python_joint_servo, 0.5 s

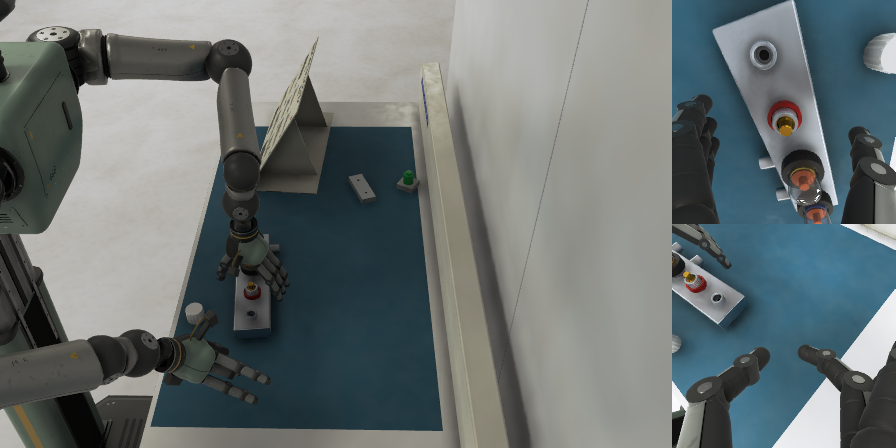R joints 60 85 -97 129 -16 -12 158, 451 -239 1041, 50 50 -70, 71 -71 0, 27, tips 0 -23 145, 23 102 130, 0 21 147, -23 98 134. L joints 85 13 -109 97 -71 -7 158, 457 27 977, 0 1 -100, -96 27 1, 126, tips 0 75 145, 23 -75 147, 0 -74 147, -23 -74 147. Torso joints 907. Base. Camera 687 -1052 2095, -3 75 -66, 100 2 -1
right.servo_j([1.053, 1.487, -1.686, 2.257, -0.274, -0.212, 2.753])
right.gripper.move(0.027)
right.move_thumb(0.000, -0.023, 0.145)
right.move_index(0.023, 0.102, 0.130)
right.move_middle(0.000, 0.021, 0.147)
right.move_ring(-0.023, 0.098, 0.134)
left.servo_j([1.491, 0.235, -1.900, 1.697, -1.243, -0.120, 2.750])
left.gripper.move(0.126)
left.move_thumb(0.000, 0.075, 0.145)
left.move_index(0.023, -0.075, 0.147)
left.move_middle(0.000, -0.074, 0.147)
left.move_ring(-0.023, -0.074, 0.147)
torso.move(0.907)
base.move(0.000, 0.000, 0.000)

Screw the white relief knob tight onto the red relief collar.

right.servo_j([1.048, 1.476, -1.681, 2.287, -0.336, -0.143, 2.679])
right.gripper.move(0.055)
right.move_thumb(0.000, -0.039, 0.145)
right.move_index(0.023, 0.103, 0.129)
right.move_middle(0.000, 0.036, 0.147)
right.move_ring(-0.023, 0.101, 0.130)
left.servo_j([1.531, 0.246, -1.868, 1.825, -1.292, -0.111, 2.761])
left.gripper.move(0.102)
left.move_thumb(0.000, 0.060, 0.145)
left.move_index(0.023, -0.058, 0.147)
left.move_middle(0.000, -0.058, 0.147)
left.move_ring(-0.023, -0.059, 0.147)
